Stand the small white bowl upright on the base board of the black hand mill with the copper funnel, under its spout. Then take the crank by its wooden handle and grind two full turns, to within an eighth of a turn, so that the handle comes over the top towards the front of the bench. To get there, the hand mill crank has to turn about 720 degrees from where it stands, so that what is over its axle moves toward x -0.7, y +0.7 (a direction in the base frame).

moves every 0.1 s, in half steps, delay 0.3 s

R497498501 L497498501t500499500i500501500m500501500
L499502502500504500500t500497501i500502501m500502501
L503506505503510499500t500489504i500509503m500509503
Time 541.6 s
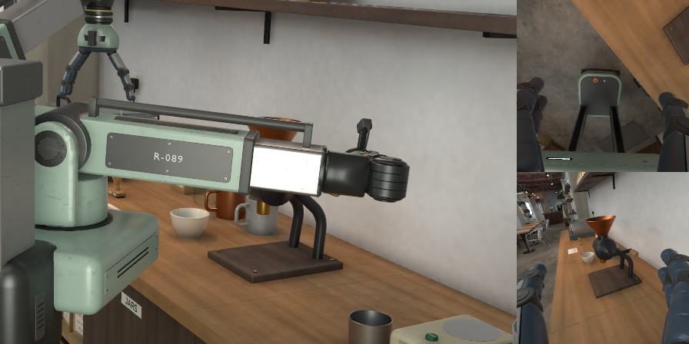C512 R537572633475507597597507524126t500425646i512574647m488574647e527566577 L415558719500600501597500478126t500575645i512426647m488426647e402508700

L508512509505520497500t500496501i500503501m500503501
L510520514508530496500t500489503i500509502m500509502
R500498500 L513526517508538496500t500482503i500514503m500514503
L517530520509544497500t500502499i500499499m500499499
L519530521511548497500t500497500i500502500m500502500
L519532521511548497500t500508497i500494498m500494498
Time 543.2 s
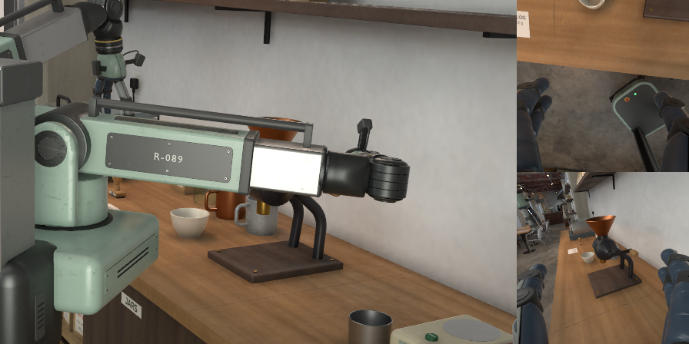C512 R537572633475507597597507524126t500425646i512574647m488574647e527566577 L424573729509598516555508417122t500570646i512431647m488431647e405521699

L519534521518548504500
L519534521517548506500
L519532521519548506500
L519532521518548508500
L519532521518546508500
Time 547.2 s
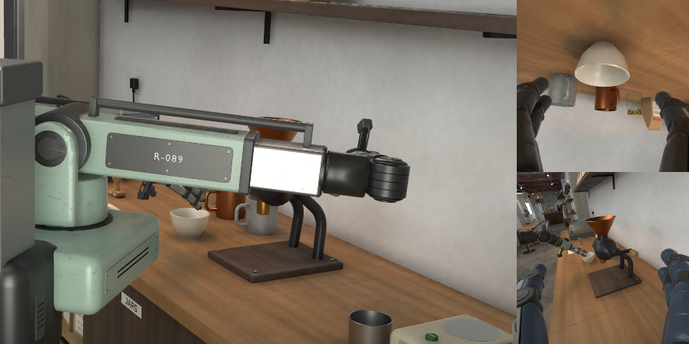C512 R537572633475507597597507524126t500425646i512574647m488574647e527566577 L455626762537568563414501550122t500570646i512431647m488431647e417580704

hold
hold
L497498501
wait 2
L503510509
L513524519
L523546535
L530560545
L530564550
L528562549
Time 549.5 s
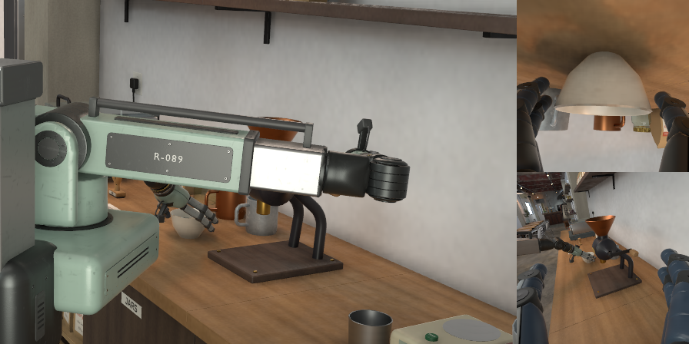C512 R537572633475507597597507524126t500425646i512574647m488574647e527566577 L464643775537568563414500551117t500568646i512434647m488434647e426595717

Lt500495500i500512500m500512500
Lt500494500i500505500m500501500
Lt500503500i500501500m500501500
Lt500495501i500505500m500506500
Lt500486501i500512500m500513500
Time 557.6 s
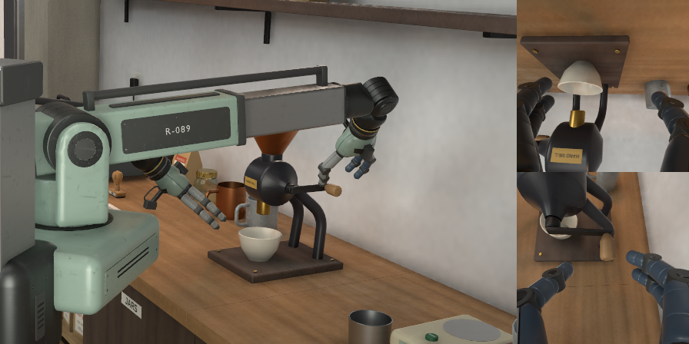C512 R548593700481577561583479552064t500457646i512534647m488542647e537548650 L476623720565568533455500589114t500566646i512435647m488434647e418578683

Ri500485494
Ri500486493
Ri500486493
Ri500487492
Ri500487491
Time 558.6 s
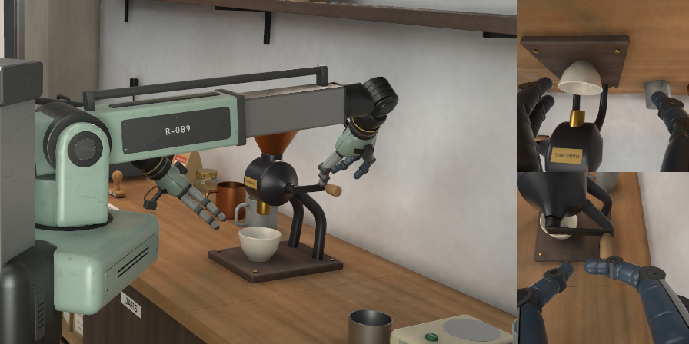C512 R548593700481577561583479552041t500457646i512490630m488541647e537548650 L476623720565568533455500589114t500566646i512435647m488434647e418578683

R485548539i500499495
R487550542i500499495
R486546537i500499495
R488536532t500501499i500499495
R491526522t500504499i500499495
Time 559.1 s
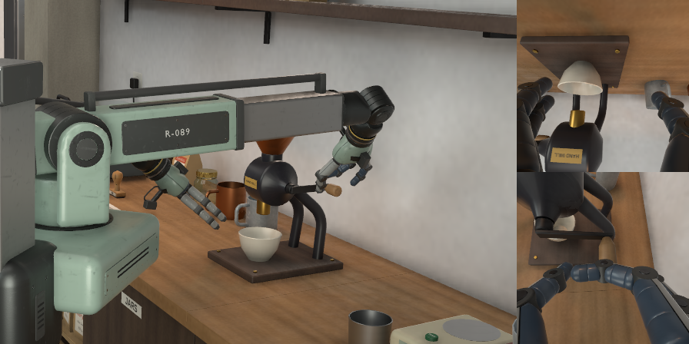C512 R547599704481577561583479552036t500458646i512480617m488541647e536553654 L476623720565568533455500589114t500566646i512435647m488434647e418578683

Rt500503499i500500495
Rt500502499i500500495
Rt500501499i500501496
Rt500501499i500501496
Rt500501499i500501498
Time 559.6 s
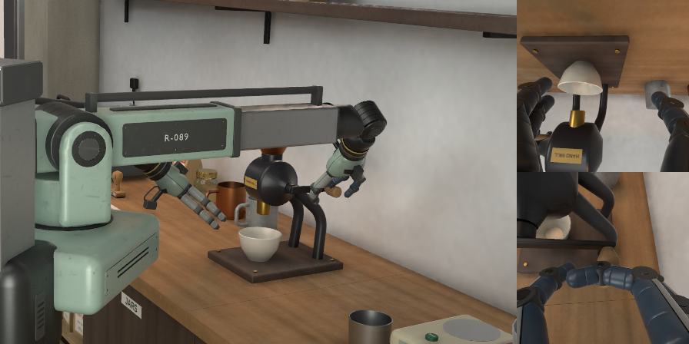C512 R545606710481577561583479552032t500461645i512479609m488541647e535559659 L476623720565568533455500589114t500566646i512435647m488434647e418578683

Rt500496498i500500501m500491500
Rt500509499m500490501
Rt500521498m500492502
Rm500492502
Rt500516497m500491501
Rt500509497m500489500
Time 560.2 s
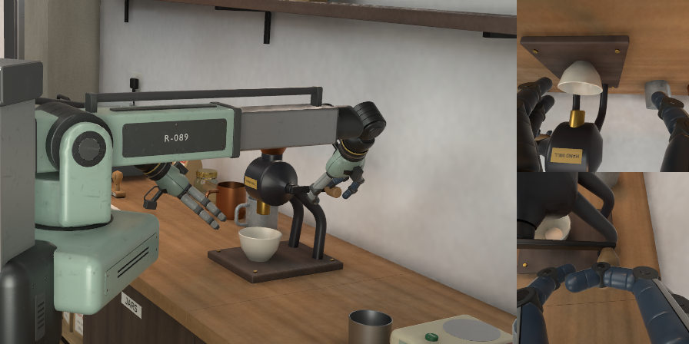C512 R545607710481577561583479552029t500461643i512480606m488535647e535560660 L476623720565568533455500589114t500566646i512435647m488434647e418578683

Rt500506497m500489499
Rt500504497m500488499
Rt500502499m500489498
Rt500502499m500489498
Rt500503497
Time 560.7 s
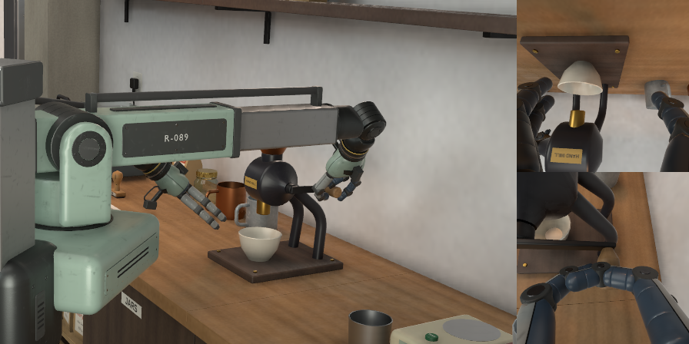C512 R545607710481577561583479552000t500485640i512479606m488524649e535559660 L476623720565568533455500589114t500566646i512435647m488434647e418578683

Rm500492499
Rt500503497m500489498
Rt500504497m500488497
Rt500505496i500500502m500486495
R498490499t500506496i500500503m500487494
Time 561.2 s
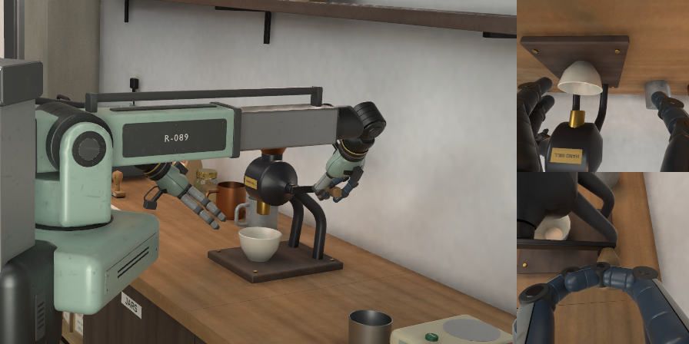C512 R545607711481577561583479552000t500487637i512479606m488511648e535560660 L476623720565568533455500589114t500566646i512435647m488434647e418578683

R498476499t500508496m500489495
R493454496
R484434491
R470420482
R456414473
R440420464
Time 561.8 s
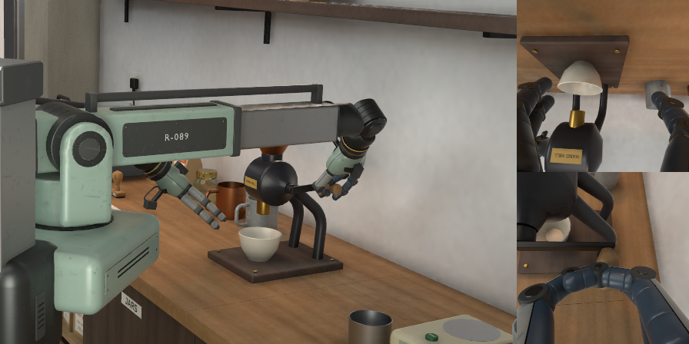C512 R545604711481577561583479552000t500488636i512477606m488508648e535557660 L476623720565568533455500589114t500566646i512435647m488434647e418578683

R426432455
R416452448
R410472446
R407494443t500494504i500503501m500497498
R408516445t500491506i500505502m500495497
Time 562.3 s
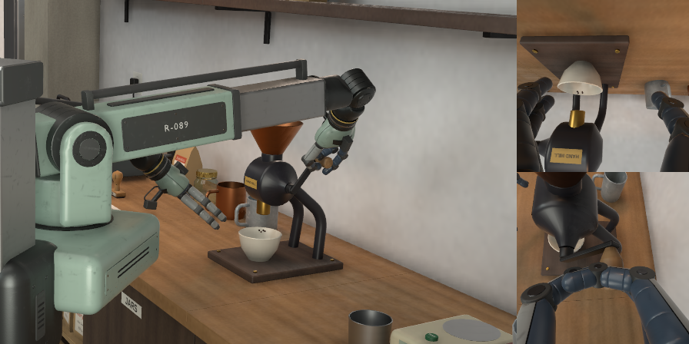C512 R536589705482577561583479552000t500491635i512477606m488510648e526545654 L476623720565568533455500589114t500566646i512435647m488434647e418578683

R413538449t500489506i500507503m500493496
R424558455t500497503i500507506m500489495
R436578463t500502500i500507509m500486495
R451592470t500504499i500507511
R470602482
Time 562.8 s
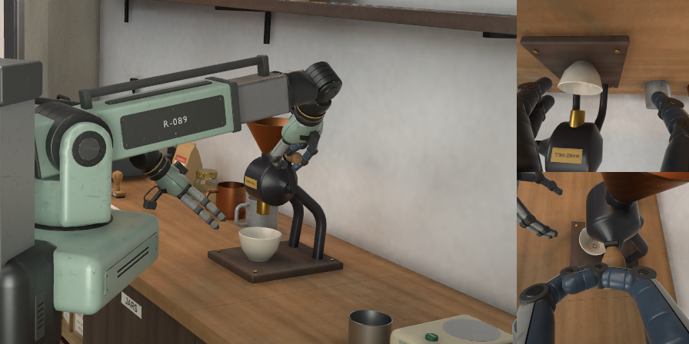C512 R518588694482577561583479552000t500484640i512478603m488512647e509545643 L476623720565568533455500589114t500566646i512435647m488434647e418578683

R486604491
R503604503t500503498i500497499m500498500
R519602512t500503497i500494496m500497499
R537594522i500494496m500494498
R554582534500500500500t500501498i500494496m500492497
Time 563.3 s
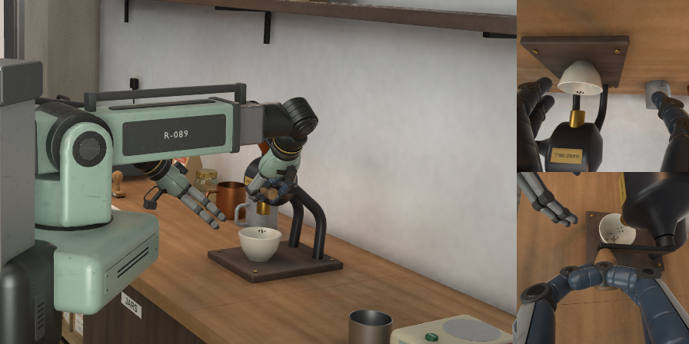C512 R509606688482577561583479552000t500485641i512482608m488510647e499559637 L476623720565568533455500589114t500566646i512435647m488434647e418578683

R568566543t500501497i500498499m500491496
R579550548i500503503
R586528553
R590506554
R588484553t500504501i500507506m500505502
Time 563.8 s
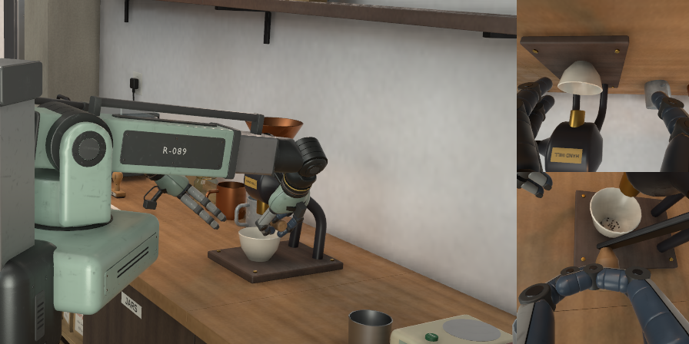C512 R515623692481577561583479552000t500487638i512474602m488507646e508574642 L476623720565568533455500589114t500566646i512435647m488434647e418578683

R584462552t500508501i500507507m500508504
R577442548t500511499i500507507m500509503
R566426542t500511497i500507508m500504502
R550414533t500507496i500506508m500498499
R536404524t500499498m500492497
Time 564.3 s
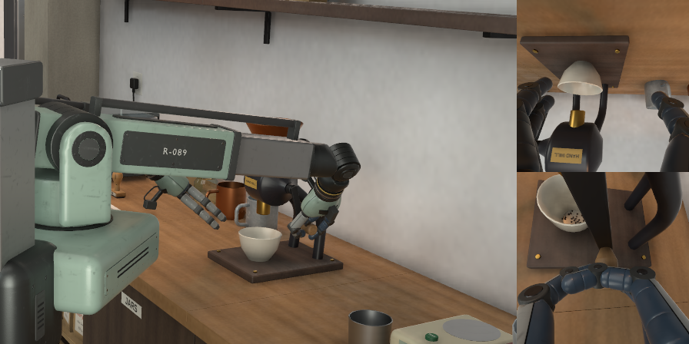C512 R534626704481577561583479552000t500487639i512478605m488510648e525575653 L476623720565568533455500589114t500566646i512435647m488434647e418578683

R519398512
R501392503t500494500i500497497
R480394489t500496499i500494494
R459398476t500496498i500493491
R442410465t500500498i500498497
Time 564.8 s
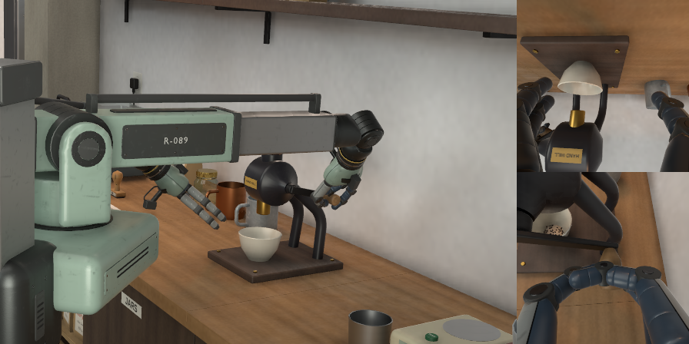C512 R544611710481577561583479552000t500490639i512481609m488514649e534561659 L476623720565568533455500589114t500566646i512435647m488434647e418578683

R427426458t500502500i500501501
R417446452t500503502i500502503
R410466448i500502502
R406486445i500503503
R406508445t500500501i500505505
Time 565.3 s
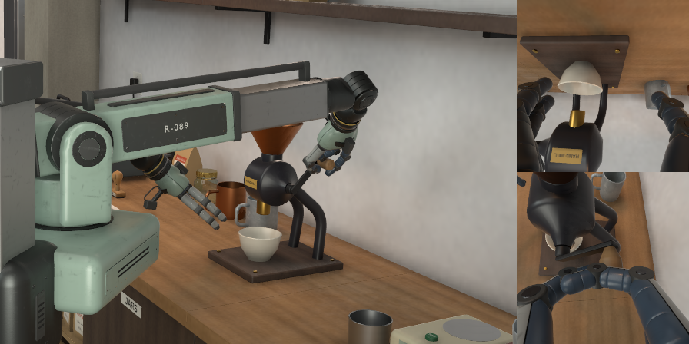C512 R537590706482577561583479552000t500485637i512477604m488512648e528546655 L476623720565568533455500589114t500566646i512435647m488434647e418578683

R412530447i500506506
R419552451i500507508
R431572459i500507509
R445590468i500507510
R464602480
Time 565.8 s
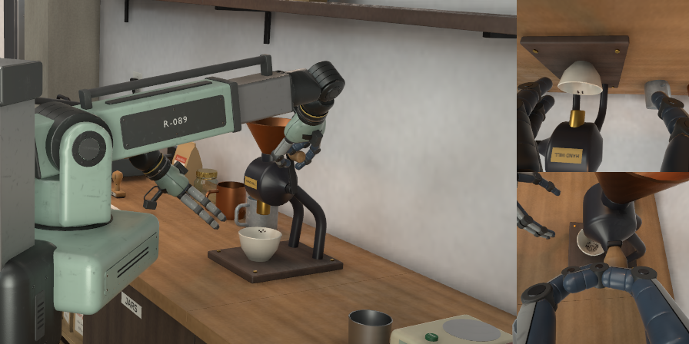C512 R521587696482577561583479552000t500487639i512478605m488514648e510544644 L476623720565568533455500589114t500566646i512435647m488434647e418578683

R482608490i500499500
R500608500t500501499i500497497
R516604509t500501497i500496494
R534596519t500500498i500497495
R549586530t500499498i500499497
